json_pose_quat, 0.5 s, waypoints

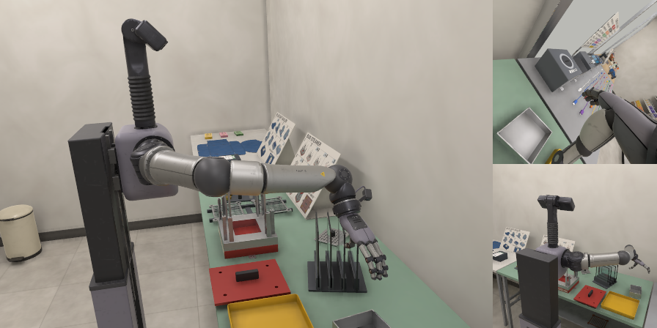R 533 -478 997, 0 0 -100, 15 -99 0, 81, tips 13 -30 90, 18 109 90, 3 110 92, -11 110 89. Base. Camera 158 -1248 1503, 15 94 -29, 98 -17 -6
{"arm": {"position": [0.533, -0.478, 0.997], "rotation": [0.000, -0.997, -0.076, 0.001], "gripper": 0.081, "thumb": [0.013, -0.030, 0.090], "index": [0.018, 0.109, 0.090], "middle": [0.003, 0.110, 0.092], "ring": [-0.011, 0.110, 0.089]}, "base": [0.000, 0.000, 0.000]}

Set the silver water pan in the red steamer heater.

{"arm": {"position": [0.535, -0.478, 0.890], "thumb": [0.013, -0.025, 0.094], "index": [0.018, 0.104, 0.094], "middle": [0.003, 0.106, 0.093], "ring": [-0.011, 0.107, 0.091]}}
